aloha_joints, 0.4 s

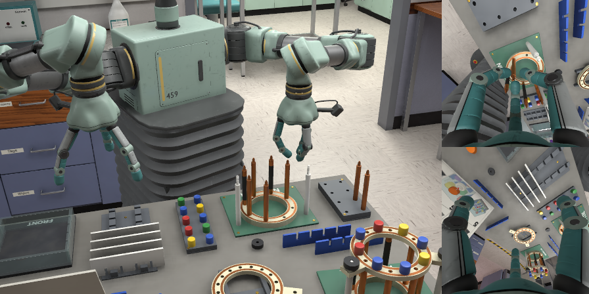R joints 119 60 -95 100 -124 137 80, 443 -363 272, 0 0 -100, 0 100 0, 142, tips 0 -82 147, 71 41 147, -71 41 147. L joints 93 30 -80 108 -127 124 25, 458 107 157, 0 0 -100, 98 -18 0, 19, tips 0 17 146, 15 -9 146, -15 -9 146. Torso joints 293. Base. Camera 1258 -588 730, -76 46 -47, 53 85 -3
[1.630, 0.517, -1.396, 1.884, -2.222, 2.168, 0.444, 0.13, 0.000, 0.017, 0.146, 0.015, -0.009, 0.146, -0.015, -0.009, 0.146, 2.079, 1.042, -1.652, 1.741, -2.157, 2.394, 1.402, 1.00, 0.000, -0.082, 0.147, 0.071, 0.041, 0.147, -0.071, 0.041, 0.147, 0.293, 0.000, 0.000, 0.000]

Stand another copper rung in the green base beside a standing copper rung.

[1.673, 0.590, -1.483, 1.579, -2.214, 2.112, 0.002, 0.15, 0.000, 0.019, 0.146, 0.015, -0.009, 0.146, -0.017, -0.010, 0.147, 2.077, 1.043, -1.651, 1.741, -2.157, 2.392, 1.403, 1.00, 0.000, -0.082, 0.147, 0.071, 0.041, 0.147, -0.071, 0.041, 0.147, 0.294, 0.000, 0.000, 0.000]
